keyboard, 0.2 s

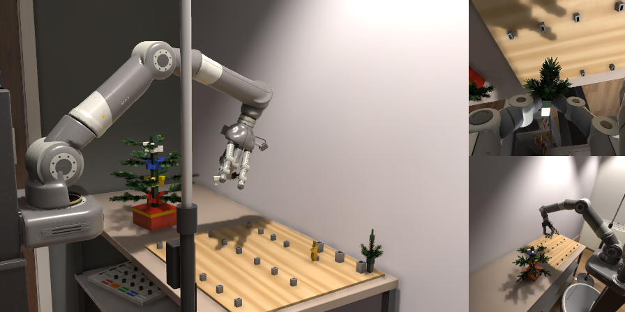R -29 430 1712, -38 90 -19, 29 -8 -95, 5, tips 0 -16 175, 30 102 174, 0 12 177, -30 95 176. Base. Camera 1436, 0 21 98, 100 -1 0

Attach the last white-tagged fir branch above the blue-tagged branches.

> a26 r20 w32 e3 x5
